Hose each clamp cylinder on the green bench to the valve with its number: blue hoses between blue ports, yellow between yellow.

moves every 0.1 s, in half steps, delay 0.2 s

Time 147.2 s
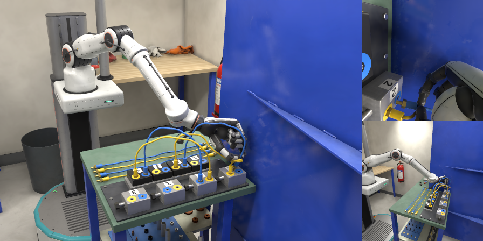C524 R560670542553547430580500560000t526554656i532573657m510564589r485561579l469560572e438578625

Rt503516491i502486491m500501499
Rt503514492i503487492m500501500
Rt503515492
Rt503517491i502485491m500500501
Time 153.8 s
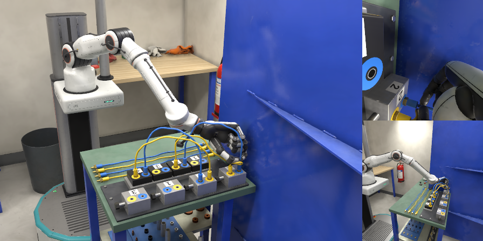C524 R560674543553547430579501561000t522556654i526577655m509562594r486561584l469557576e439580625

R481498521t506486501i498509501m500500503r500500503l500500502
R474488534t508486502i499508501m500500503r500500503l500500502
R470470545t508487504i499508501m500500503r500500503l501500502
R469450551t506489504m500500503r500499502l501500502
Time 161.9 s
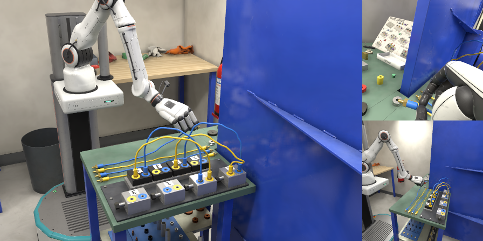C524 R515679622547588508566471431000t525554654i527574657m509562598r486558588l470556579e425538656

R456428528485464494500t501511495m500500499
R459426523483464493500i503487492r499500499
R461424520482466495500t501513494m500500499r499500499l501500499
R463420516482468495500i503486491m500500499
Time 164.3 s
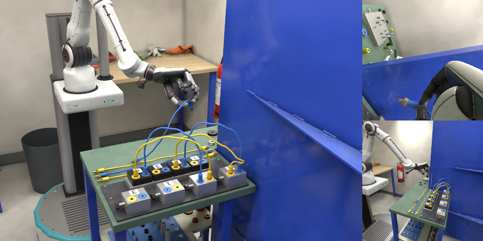C524 R514634587552565445585466540000t526555655i527573658m509564591r486560582l469559574e404528656

R528582438469504515500i506475482m500500499r500501499
R530584446472502514500t503525485i506475481r500501499
R528574463478502511500
R524560474484502507500m500500499
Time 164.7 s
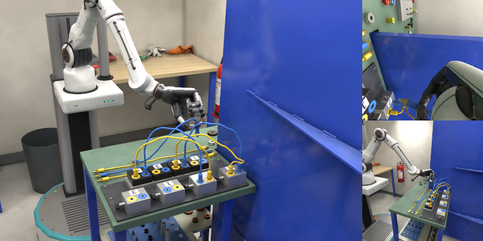C524 R521653568542554427589488543000t526555655i527573658m509563590r485561580l469559573e417539645

R520544486491502504500r500500499l500500499
R514532492
R505516498497500501500
R500504500
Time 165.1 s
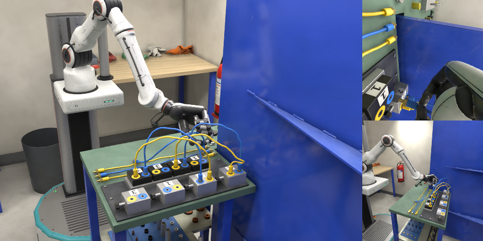C524 R527667561538548421590499543000t526555655i527573658m509564589r486561580l469559573e427550638

Rt502523487i505476483
Rt502519489i505480486m500501498r499501498l501501499
Rt501515492i504484489m500501497l500502498
R493500501t500512494i503487491m500501498l500501499
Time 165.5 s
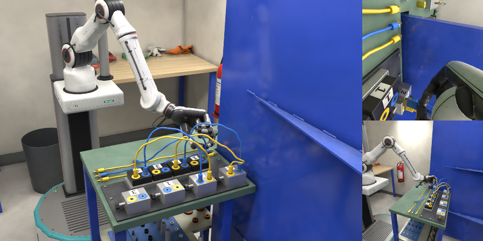C524 R528669561538547420590500543000t526555655i527573658m509564589r486561579l468559572e429552637

R490504501m500500501
R492504502r500500501l501499501
hold
hold
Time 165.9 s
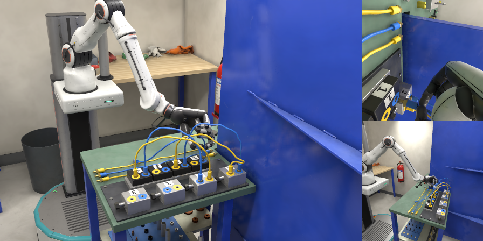C524 R528669561538547420590500543000t526554655i526573658m509565587r485562578l468561571e429552637

Rl501500501
R498498503m500500501
R498504503
R496508503
R496510503
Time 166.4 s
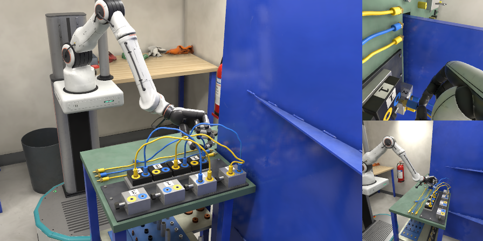C524 R527670561538547420590500543000t526554655i526573658m509564588r485561579l468560572e429552637

R496508503
R495510504t500513493i503485490
R494512503t501516492i504483489
Rt501518490i504481487
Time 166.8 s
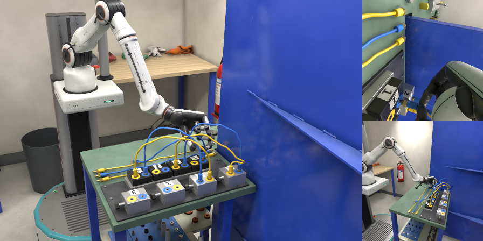C524 R527672561538547420590500543000t526554655i526573658m509564589r485561579l468560572e429553636

R496506500t501521489i504479485
Rt502523487i505477483
Rt503525485i506475481
hold
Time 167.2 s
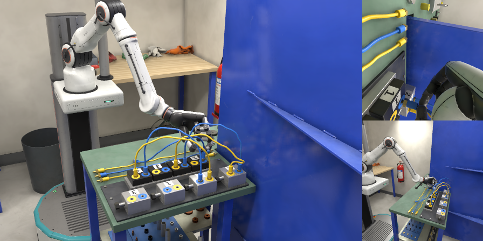C524 R527673562538547420590500543000t526555655i527573658m509564589r485561579l468560572e430554636

R495512502
R496520500
R494526499
R493528501
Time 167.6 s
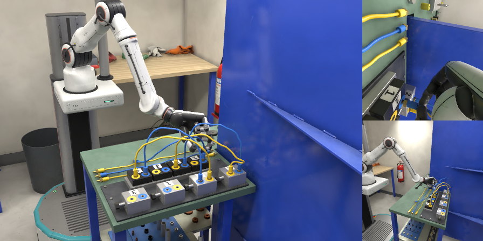C524 R527673561538546420590500543000t526555654i527573658m509564589r485561579l468560572e430554636

R494530503
R496526503
hold
R495526502t503525486
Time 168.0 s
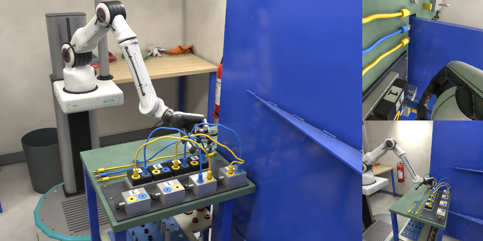C524 R527675561538546420590500543000t525555654i527573657m509564589r485561579l468560572e431555635

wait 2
R495514502
R495504502
R495496502
R495492502
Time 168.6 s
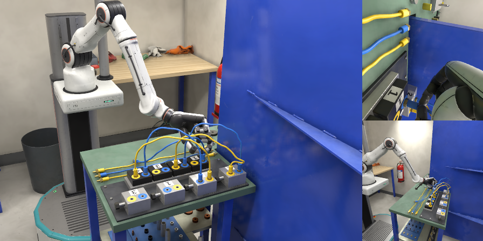C524 R527675561538547420590500543000t526555654i527573657m509564589r485561579l468560572e430555635

R497492501
R497492501t502523487i505477483
Rt503525485i506475481
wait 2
R497496501t501516490i504484487m500500503r500499502l501498503
